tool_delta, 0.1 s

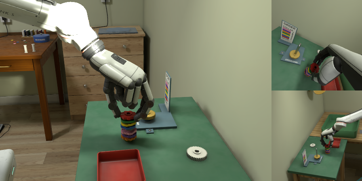R -24 357 686, 2 100 0, 98 -2 -21, 40, tips 21 35 176, 34 96 178, 9 95 178, -14 60 80, -31 59 72. Base. Camera 454, 0 39 92, 100 1 0

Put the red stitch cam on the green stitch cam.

R500500501500500500498t500500500r500500500l501500500 B500500500
